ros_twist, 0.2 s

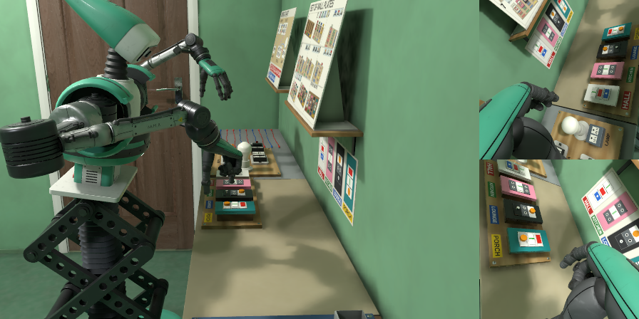R 353 -238 171, 0 0 -100, 64 76 0, 55, tips 15 -1 124, 15 95 125, 6 44 74, -10 40 66, -21 39 60. L 320 369 302, 2 0 -100, -71 70 -1, 96, tips 15 12 123, 21 -106 124, 4 -106 125, -13 -107 122, -28 -104 102. Base. Camera 369 -1270 546, 3 96 -29, 100 -3 0

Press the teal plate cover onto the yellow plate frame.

finished: true
